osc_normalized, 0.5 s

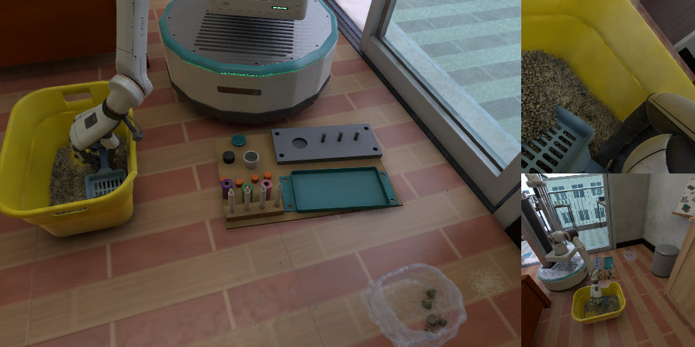R 560 -380 78, -16 -11 -98, 45 -89 2, 16, tips 22 45 177, 31 84 180, 6 82 178, -15 58 156, -31 63 143. Base. Camera 1213 119 895, -62 -2 -78, -9 100 4

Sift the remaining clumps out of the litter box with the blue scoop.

[0.045, 0.010, -0.059, 0.036, -0.095, 0.004, 0.98, 0.000, 0.000, 0.000, 0.000, 0.000, 0.000, 0.000, 0.000, 0.000, 0.000, 0.000, 0.000, 0.000, 0.000, 0.000, 0.000, 0.000, 0.000]
